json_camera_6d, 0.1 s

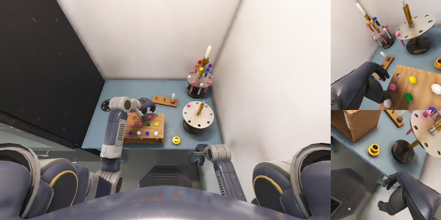R 190 276 678, -1 83 56, 0 -56 83, 41, tips 15 19 124, 24 75 126, 7 74 125, -10 40 66, -22 39 60. L -96 16 713, 1 51 86, -63 67 -39, 31, tips 15 -24 125, 24 -69 125, 7 -70 125, -10 -40 66, -22 -40 59. Base. Head 0 59. Camera 786, 0 -52 -86
{"right": {"position": [0.190, 0.276, 0.678], "rotation": [-1.000, -0.007, -0.002, 0.002, -0.560, 0.829], "gripper": 0.041, "thumb": [0.015, 0.019, 0.124], "index": [0.024, 0.075, 0.126], "middle": [0.007, 0.074, 0.125], "ring": [-0.010, 0.040, 0.066], "little": [-0.022, 0.039, 0.060]}, "left": {"position": [-0.096, 0.016, 0.713], "rotation": [0.774, 0.539, -0.332, -0.633, 0.671, -0.387], "gripper": 0.031, "thumb": [0.015, -0.024, 0.125], "index": [0.024, -0.069, 0.125], "middle": [0.007, -0.070, 0.125], "ring": [-0.010, -0.040, 0.066], "little": [-0.022, -0.040, 0.059]}, "base": [0.000, 0.000, 0.000], "head": [0.000, 1.028]}

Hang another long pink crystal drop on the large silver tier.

{"right": {"position": [0.190, 0.276, 0.678], "rotation": [-1.000, -0.007, -0.002, 0.002, -0.560, 0.829], "gripper": 0.041, "thumb": [0.015, 0.018, 0.124], "index": [0.024, 0.075, 0.126], "middle": [0.007, 0.074, 0.125], "ring": [-0.010, 0.040, 0.065], "little": [-0.021, 0.039, 0.059]}, "left": {"position": [-0.101, 0.020, 0.718], "rotation": [0.772, 0.543, -0.330, -0.635, 0.666, -0.390], "gripper": 0.030, "thumb": [0.015, -0.024, 0.125], "index": [0.024, -0.069, 0.125], "middle": [0.007, -0.070, 0.125], "ring": [-0.010, -0.040, 0.066], "little": [-0.022, -0.040, 0.059]}, "base": [0.000, 0.000, 0.000], "head": [0.000, 1.027]}
